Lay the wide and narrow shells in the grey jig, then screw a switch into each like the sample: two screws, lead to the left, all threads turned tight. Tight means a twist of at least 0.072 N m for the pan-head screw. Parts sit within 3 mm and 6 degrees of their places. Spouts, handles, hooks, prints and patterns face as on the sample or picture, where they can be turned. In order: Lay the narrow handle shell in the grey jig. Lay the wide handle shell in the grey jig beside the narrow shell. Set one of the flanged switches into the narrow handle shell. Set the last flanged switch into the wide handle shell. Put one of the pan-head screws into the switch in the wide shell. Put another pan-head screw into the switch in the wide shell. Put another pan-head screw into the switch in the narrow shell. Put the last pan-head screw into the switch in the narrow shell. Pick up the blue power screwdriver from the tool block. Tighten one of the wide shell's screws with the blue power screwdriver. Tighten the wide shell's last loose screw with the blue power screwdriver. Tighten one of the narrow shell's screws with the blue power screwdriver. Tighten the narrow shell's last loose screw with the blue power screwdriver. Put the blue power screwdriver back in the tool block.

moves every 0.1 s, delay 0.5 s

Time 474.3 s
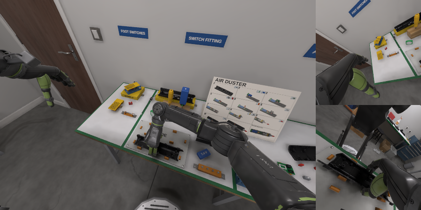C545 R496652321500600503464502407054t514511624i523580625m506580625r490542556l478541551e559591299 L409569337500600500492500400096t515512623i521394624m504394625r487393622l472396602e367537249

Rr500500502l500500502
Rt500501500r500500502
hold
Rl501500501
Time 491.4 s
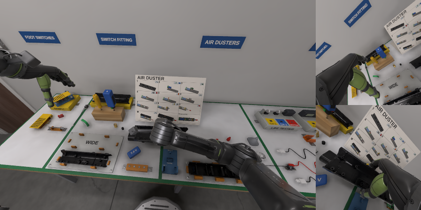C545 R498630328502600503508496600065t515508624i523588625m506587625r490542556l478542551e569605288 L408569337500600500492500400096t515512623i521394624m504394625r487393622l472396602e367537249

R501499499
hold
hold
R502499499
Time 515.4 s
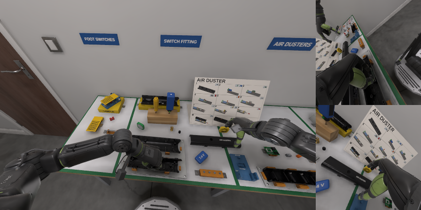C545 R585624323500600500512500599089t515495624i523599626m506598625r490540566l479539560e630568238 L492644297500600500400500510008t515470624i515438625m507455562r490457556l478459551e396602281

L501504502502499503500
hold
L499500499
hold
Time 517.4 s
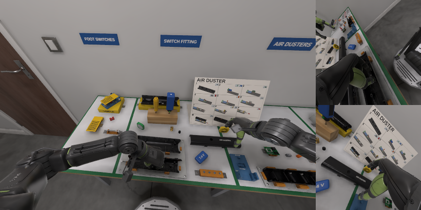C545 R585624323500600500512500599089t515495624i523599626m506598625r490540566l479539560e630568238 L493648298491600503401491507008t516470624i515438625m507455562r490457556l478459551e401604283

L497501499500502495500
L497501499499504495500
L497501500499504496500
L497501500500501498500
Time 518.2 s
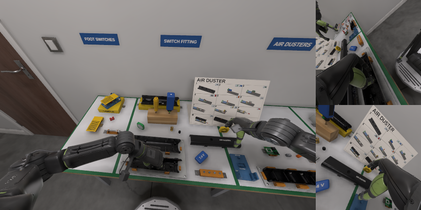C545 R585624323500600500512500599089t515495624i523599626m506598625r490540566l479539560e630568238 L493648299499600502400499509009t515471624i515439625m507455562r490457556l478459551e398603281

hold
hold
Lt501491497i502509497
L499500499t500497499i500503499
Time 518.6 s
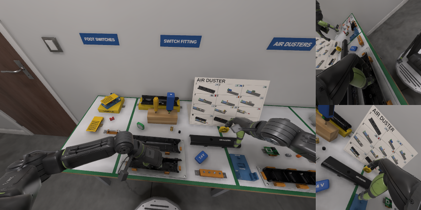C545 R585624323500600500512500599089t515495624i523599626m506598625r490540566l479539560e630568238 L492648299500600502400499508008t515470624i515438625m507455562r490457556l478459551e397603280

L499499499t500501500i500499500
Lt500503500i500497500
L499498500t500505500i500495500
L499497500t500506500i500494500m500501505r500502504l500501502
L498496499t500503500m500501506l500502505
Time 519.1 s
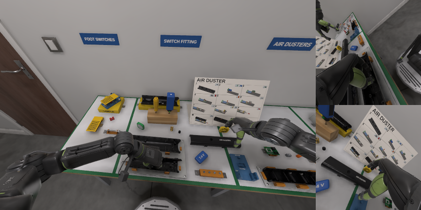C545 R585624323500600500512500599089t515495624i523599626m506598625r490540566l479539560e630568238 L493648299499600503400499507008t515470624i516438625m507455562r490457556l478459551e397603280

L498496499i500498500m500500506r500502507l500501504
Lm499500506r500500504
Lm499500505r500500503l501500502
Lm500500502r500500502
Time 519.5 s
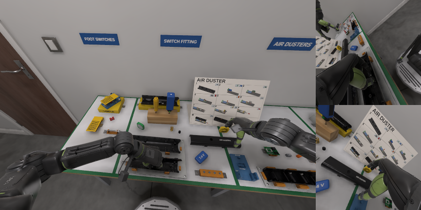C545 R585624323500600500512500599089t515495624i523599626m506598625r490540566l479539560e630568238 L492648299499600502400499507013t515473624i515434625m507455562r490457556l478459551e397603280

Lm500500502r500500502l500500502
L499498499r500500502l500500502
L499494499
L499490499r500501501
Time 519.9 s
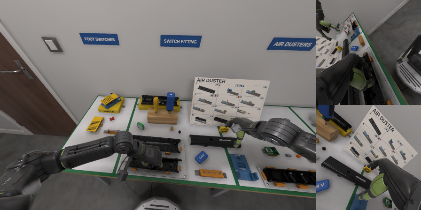C545 R585624323500600500512500599089t515495624i523599626m506598625r490540566l479539560e630568238 L492647299500600502400499507018t515476624i515430625m507456570r490459562l478460556e397603280

L499485500l500501501
L499481500
L499476499
L499473499
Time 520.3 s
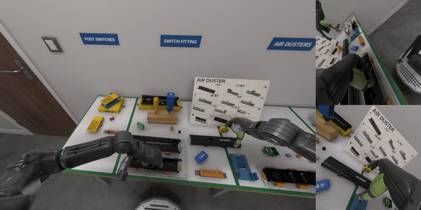C545 R585624323500600500512500599089t515495624i523599626m506598625r490540566l479539560e630568238 L492647299499600502400499507018t515476624i515430625m506457574r490459565l478460558e397603280

L499474499
L499479499
L500487499
hold
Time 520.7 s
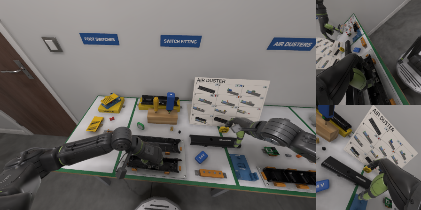C545 R585624323500600500512500599089t515495624i523599626m506598625r490540566l479539560e630568238 L492640299499600502400499507018t515476624i515430625m506457574r490460566l478461560e396601282

L499499499
hold
hold
Rt500499500i499501500m500494500
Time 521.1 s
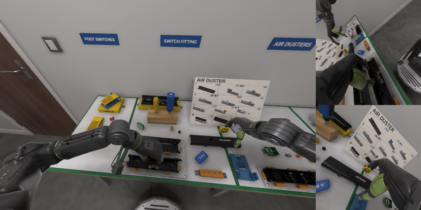C545 R585624323500600500512500599089t515495624i523599626m506598625r490540566l479539560e630568238 L492630299500600503400499507018t515476624i515430625m506457574r490460566l478461560e397597286

Rt500497500i496503500m499473493
Rt500495499i494505499m499452472
Rt500495499i493505498m500456455
Rt500496499m501477463
Rm501494482
Rm501498493
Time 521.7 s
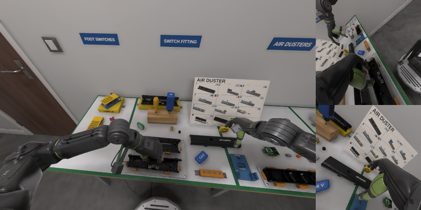C545 R585624323500600500512500599087t515494624i523600626m506594625r490540566l479539560e630568238 L492630299499600503400499507018t515476624i515430625m506457574r490460566l478461560e397597286

Rm500500495
B500499500
B499497500
B499492500
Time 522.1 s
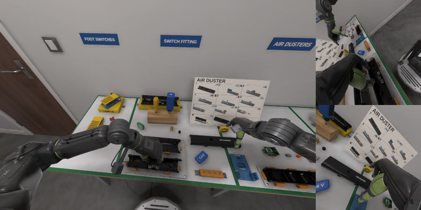C545 R585624323500600500512500599071t515488623i515604624m506544580r490540566l479539560e630568238 L492630299499600503400499507018t515476624i515430625m506457574r490460566l478461560e397597286

B498485500
B497479500
L503499499 B495474500
B495469499
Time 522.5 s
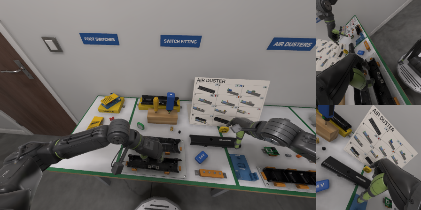C545 R585624323500600500512500599071t515488623i515604624m506544574r490540566l479539560e630568238 L492630299499600503400499507018t515476624i515430625m506457574r490460566l478461560e397597286

B494463499
B493458500
B492454500
B492451500
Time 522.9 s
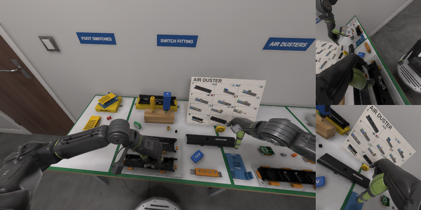C545 R585623323500600500512500599071t515488623i515604624m506544574r490540566l479539560e630568238 L492630298500600502400500507018t515476624i515430625m506457574r490460566l478461560e396597286

B491447499
B491444499
B491442499
B490439500
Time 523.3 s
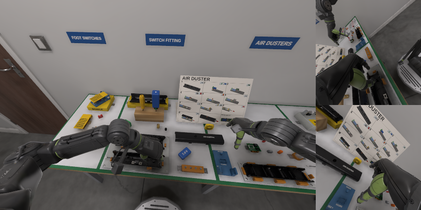C545 R585624323500600500512500599071t515488623i515604624m506544574r490540566l479539560e628567239 L492630299500600502400499507018t515476624i515430625m506457574r490460566l478461560e395597286

B490437500
B490437500
B489437499
B489437499
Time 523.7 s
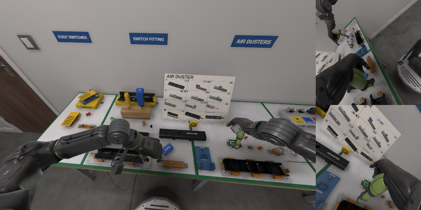C545 R585624323500600500512500599071t515488623i515604624m506544574r490540566l479539560e627568239 L492630299500600503400499507018t515476624i515430625m506457574r490460566l478461560e394597287

B490437499
B490439500
B490441500
B491443500
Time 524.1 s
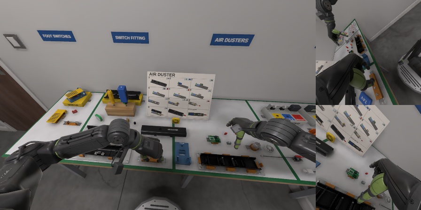C545 R585624323500600500512500599071t515488623i515604624m506544574r490540566l479539560e626568239 L492630299499600503400499507018t515476624i515430625m506457574r490460566l478461560e393597287

B491445499
B492450499
B492454500
B493458500
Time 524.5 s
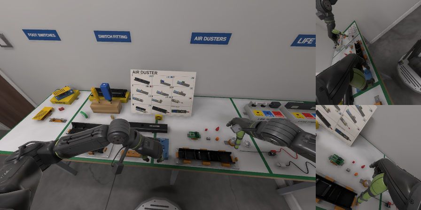C545 R585624323500600500512500599071t515488623i515604624m506544574r490540566l479539560e630568238 L492630299499600503400499507018t515476624i515430625m506457574r490460566l478461560e396597286

B494462500
B495467499
B495473500
B496478500
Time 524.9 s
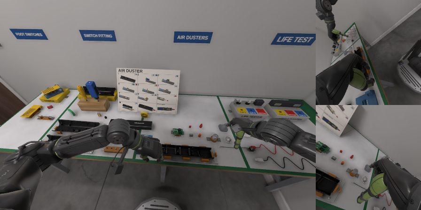C545 R585624323500600500512500599071t515488623i515604624m506544574r490540566l479539560e627568239 L492630299499600503400499507018t515476624i515430625m506457574r490460566l478461560e393597287

B498484500
B499490500
hold
hold
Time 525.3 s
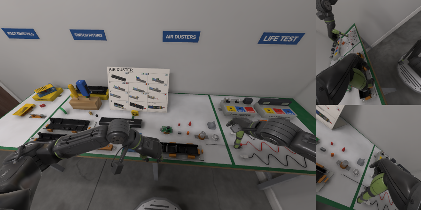C545 R584624323500600500512500599071t515488623i515604624m506544574r490540566l479539560e628568239 L492630299499600503400499507018t515476624i515430625m506457574r490460566l478461560e394597286

hold
hold
hold
hold
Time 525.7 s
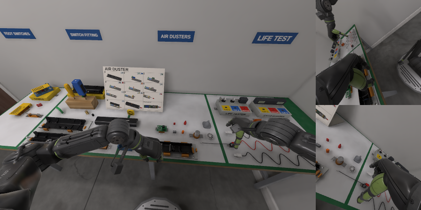C545 R584624323500600500512500599071t515488623i515604624m506544574r490540566l479539560e629568239 L491630299499600503400499507018t515476624i515430625m506457574r490460566l478461560e396597286

hold
hold
hold
R501501501500492500500t500510501i500489501 L489498503500498500500
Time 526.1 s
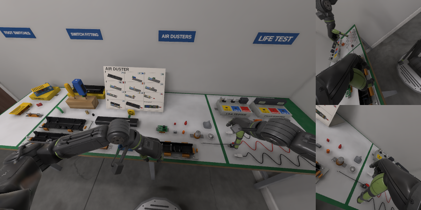C545 R585624323500600500512500599071t515488623i515604624m506544574r490540566l479539560e630568238 L492630299500600502400499507018t515476624i515430625m506457574r490460566l478461560e397597286

R504503502500484500500t500511501i500488501 L478498508500496500500
R505504502500481500500t500514500i500487500 L469497511500494500500
R504504502501481500500t500512500i500489500 L462497514500492500500
R505504502501481499500t500513500i500488500 L456497517500491500500
R505504502500481499500t500514500i500488500 L453496519500491499500
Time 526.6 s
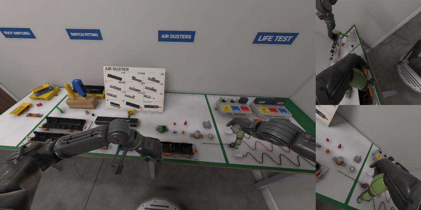C545 R585624323500600500512500599071t515488623i515604624m506544574r490540566l479539560e630568238 L492630299499600503400499507018t515476624i515430625m506457574r490460566l478461560e397597286

R505504503500481500500t500512500i500488500 L452496519500490499500
R505504503500481500500t500510500i500489500 L452496518499490500500
R505504503500481499500t500509500i500495500 L452496518499490501500
R505504502500481499500t500498500i500498500 L453496518500491500500
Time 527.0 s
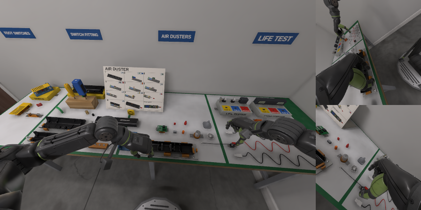C545 R587626324500600500485500599046t515504624i515587625m506544574r490540566l479539560e631565236 L480629304499600502400499498018t515476624i515430625m506457574r490460566l478461560e386591279

R505504502500481500500t501503499i501493498m500500499r500500499l500500499 L453496518500491500500
R505504502500481500500t500503500i500497500m500500501r499500500l500501500 L453496518500490500500
R505504502500481499500i500496499m501500500r500500499 L453497518500490501500
R505505502500480499500t500508499i500493499m500500498r500501498l500500498 L452497518500490501500
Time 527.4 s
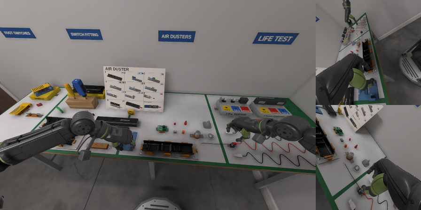C545 R590628325500600500461500592026t515518624i515574626m506544574r490540566l479539560e631565236 L462627311500600502401500486018t515476624i515430625m506457574r490460566l478461560e374579267

R506505502500480500500t500501500i500499500m500500501r500500501l500499500 L452496518500490500500
R506504503501481500500i499504501m500500501r500500501 L453496518500491500500
R505504502501481499500 L453496518500491500500
R505505502500481499500 L455496517499491500500
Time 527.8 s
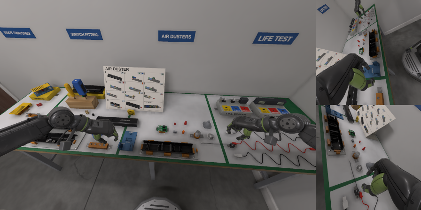C545 R592630327500600500437500578018t515522624i516567625m506544573r490540566l479539559e630568240 L442626319500600501404500472018t515476624i515430625m506457574r490460566l478461560e368567258

R506505502500481500500 L460497515499492501500
R506505502500481500500 L465497513500493501500
R505505502500481499500 L474497509500494501500
R505507502499482499500 L481497506500496500500
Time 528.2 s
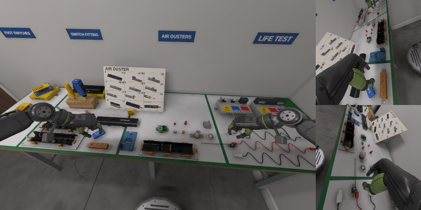C545 R595633329500600500415500553012t515527624i516565625m506543574r490540566l478539559e628574245 L419624329500600501410501456018t515476624i515430625m506457574r490460566l478461560e366561254

R504511501500488500500 L490498503500498500500
R502514500500494500500
R501510499
R501503499
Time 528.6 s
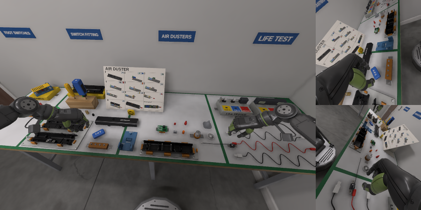C545 R597635330500600501404499526015t515526624i515568625m507544574r490540566l478539559e625578253 L401623336500600500416500445018t515476624i515430625m506457574r490460566l478461560e366560253

hold
hold
R502507494
R505516489
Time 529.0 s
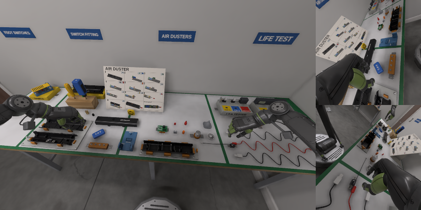C545 R599640331500600500400500507015t515526624i515568625m507544574r490540566l478539559e621582259 L396622338501600500418500442018t515476624i515430625m506457574r490460566l478461560e366561254

R506519486e503501492
R506518487
R504515491
R502512495
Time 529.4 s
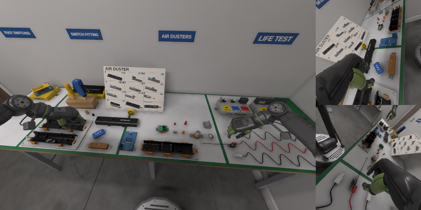C545 R599641330500600500400500507015t515526624i515568625m507544574r490540566l478539559e621582260 L396622338500600500418500442018t515476624i515430625m506457574r490460566l478461560e366561254

R500510498
R500509499
R500505499
hold
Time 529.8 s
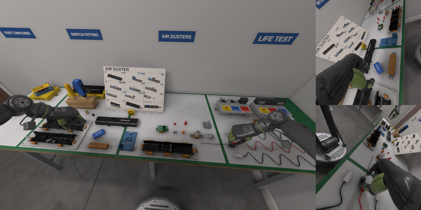C545 R601649326500600500400500507015t515526624i515568625m507544574r490540566l478539559e622583256 L396622338500600500418500442018t515476624i515430625m506457574r490460566l478461560e366561254

hold
R501502499t500505500i500496500
R501500499
Rt500505500i500495500
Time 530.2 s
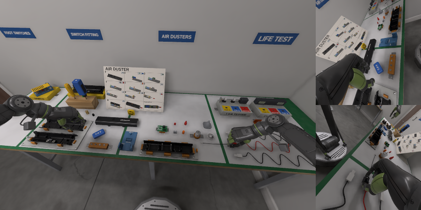C545 R602654325499600500400499507015t515526624i515567625m507544574r490540566l478539559e621585256 L396623338500600500418500442018t515476624i515430625m506457574r490460566l478461560e366561254

Rt500501500i500498500
Rt500505498i501494498m500500499r500500499l501501499
Rt500507498i501492498m500500497r500500497l501501498
Rt501508498i501492498l501500497
Rt501508498i501493498m500500497r500500497l500500497
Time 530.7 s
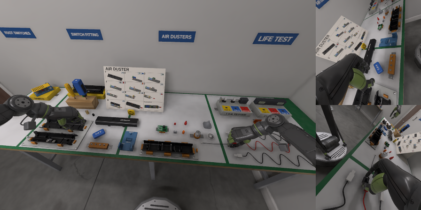C545 R601653325500600500400500507012t515528624i515566626m507544574r490540566l478539559e621585256 L396623338500600500418500442018t515476624i515430625m506457574r490460566l478461560e366561254

R500495499t501509498i501492498m500500497r500500497
R500489499t501511498i501491498m500500497r500500497l500500498
R499483499t501512497i502490497m500500497r500500497l501501498
R496480499t501512497i502488497m500500497l501501498
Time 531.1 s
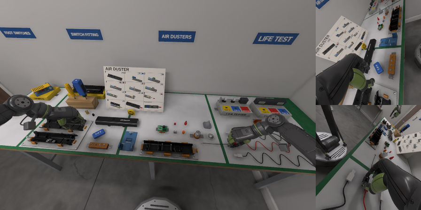C545 R602654325500600500400500507009t515530624i515563625m507544573r490540565l479539558e621585256 L396623338500600500418500442018t515476624i515430625m506457574r490460566l478461560e366561254

R493473501i502487496m500500497r500501498l500501498
R489466502
R486458502t501513496m500500497r500501498l500501498
R484451502
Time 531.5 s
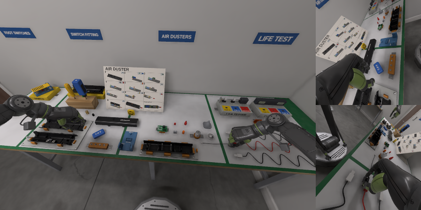C545 R601652325500600500400500507008t515530624i515563625m507544569r490540561l479539555e621584255 L396623338500600500418500442018t515476624i515430625m506457574r490460566l478461560e366561254

R481449502
R479450503m500501499r499501499e502486507
R470459505e498491513
R459469507e494497517
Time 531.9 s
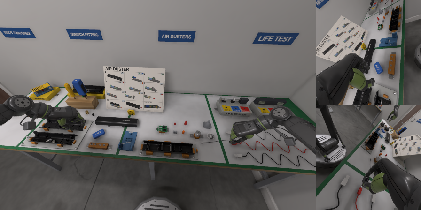C545 R598640325500600500400500507008t515531624i515562625m507544565r490541558l479541553e623580254 L396622338500600500418500442018t515476624i515430625m506457574r490460566l478461560e366561254

R452483509
R449493510
R447498510
R447499510
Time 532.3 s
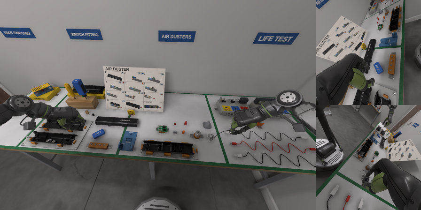C545 R590619327500600500400500507008t515531624i515563625m507544563r490541557l479541551e625574256 L396622338500600500418500442018t515476624i515430625m506457574r490460566l478461560e366561254

R447500510
R448499509
R448499509
R448499510e472502529
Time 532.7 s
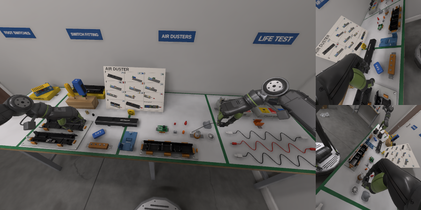C545 R573611330501600500400501507008t515531624i515563625m507545563r490542556l478541551e621575265 L396622338500600500418500442018t515476624i515430625m506457574r490460566l478461560e366561254

R448499510500501501500
R448499510
R448499509
R448499509
